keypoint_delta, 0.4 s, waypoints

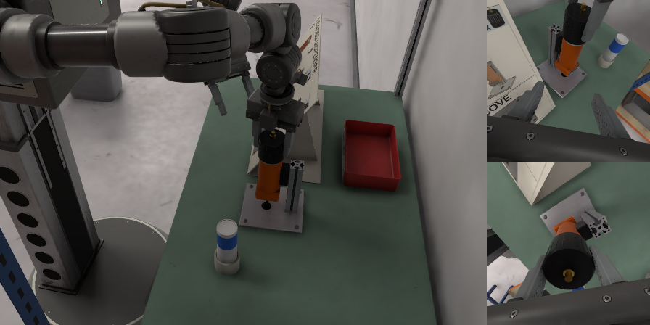R 79 713 793, 0 100 0, 90 0 -43, 59. L 4 716 935, 35 63 -70, -89 0 -45, 70. Base. Camera 1704, 2 70 72, 100 -2 0

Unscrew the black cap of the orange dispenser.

R500499500503500459498500541 L500500500 B500500500
